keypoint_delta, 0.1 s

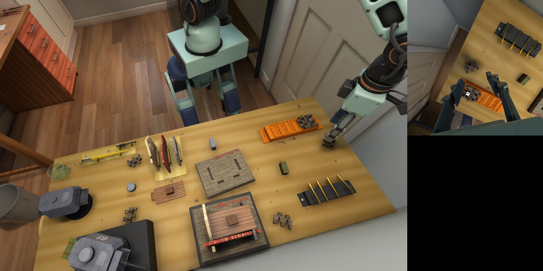R 360 526 326, 0 100 1, -54 0 -84, 64. Base. Camera 619, -7 86 51, 100 8 0

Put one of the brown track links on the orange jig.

R520530499497500501507500495 B500500500
